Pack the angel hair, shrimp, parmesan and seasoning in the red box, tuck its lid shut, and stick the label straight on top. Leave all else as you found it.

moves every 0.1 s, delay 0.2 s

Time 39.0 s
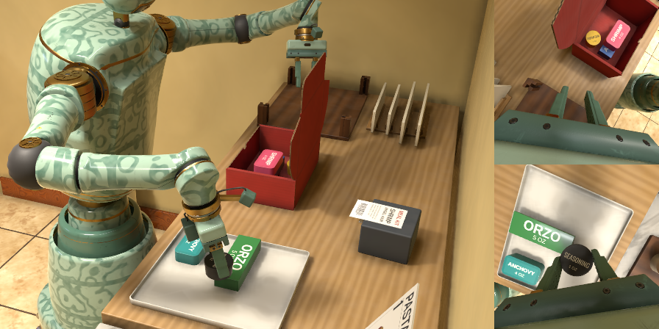C529 R491689489520598505527500404055e407637493 L546667662500591458400500500032e501646733

R514494552501510500500e523493503
R514494553501510500500
R514493553501510500500
R514493552500510500500
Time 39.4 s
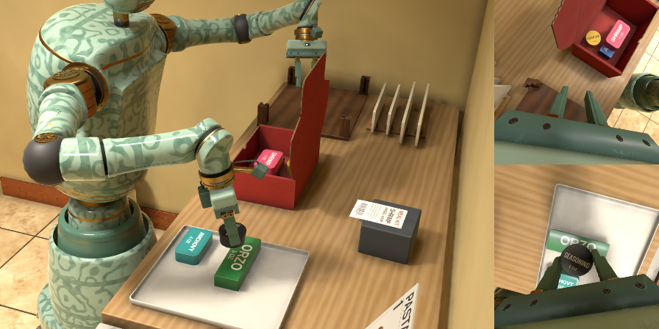C529 R497687511521598502512500401055e415634494 L546667662500591458400500500032e501646733

R515493552500510500500
R514494552501509500500
R515494552501509500500
R516494552501510500500
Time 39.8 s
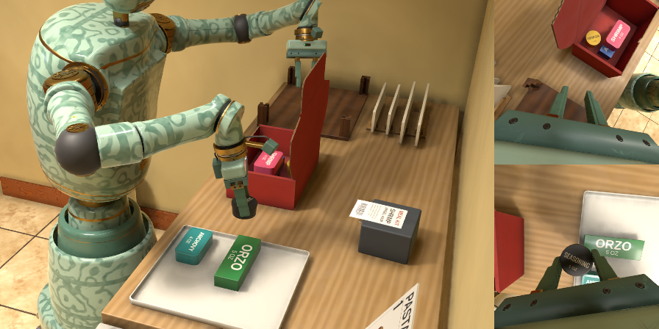C529 R504684533521598499497499400055e430631497 L546667662500591458400500500032e501646733

R518495551501510500500
R520496550500509500500
R523497549500508499500
R526497548500507499500
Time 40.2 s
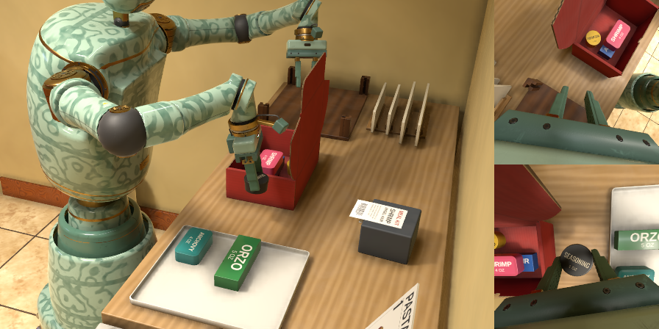C529 R511682555520598496483500401055e448626507 L546667662500591458400500500032e501646733

R527499547501507499500
R527501545501506499500
R525513538501505499500
R522526528500504499500
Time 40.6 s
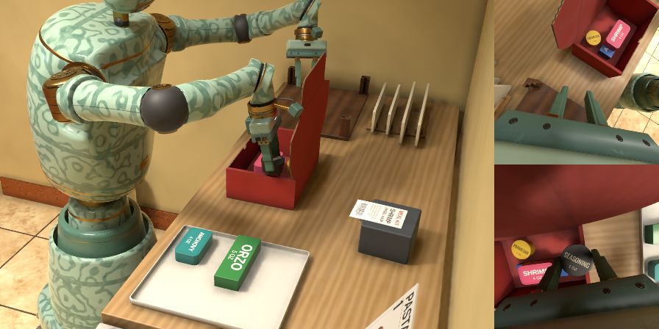C529 R522681576520598494472499404055e465621524 L546667662500591458400500500032e501646733

R514539514
R506545504501501499500
R501540499
R500529498
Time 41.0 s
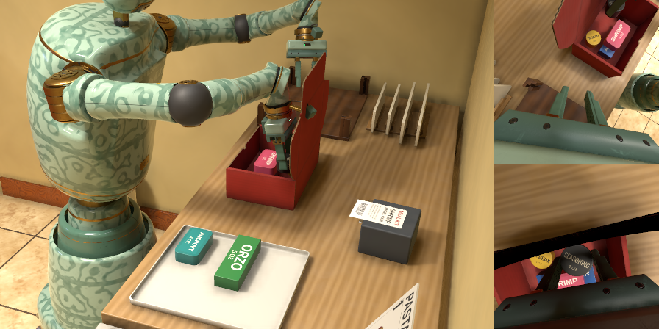C529 R530691589519598492466499406055e474627537 L546667662500591458400500499032e501646733

R500515499
R499506499500500500514
hold
hold
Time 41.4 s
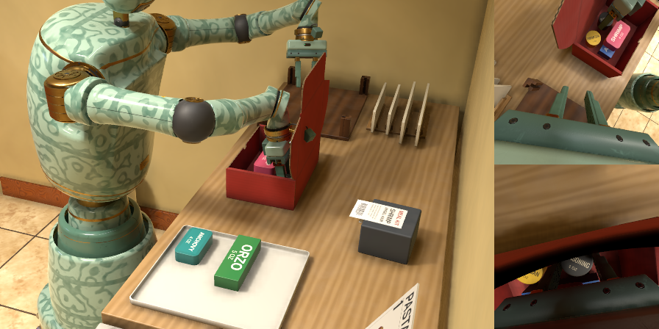C529 R531704589520598493466500406055e475635538 L546667662500591458400500500032e501646733

hold
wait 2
R500497500 L499497500
R499491500e498490502 L498491500e498490500
R499482500e495483504 L498483500e496481500
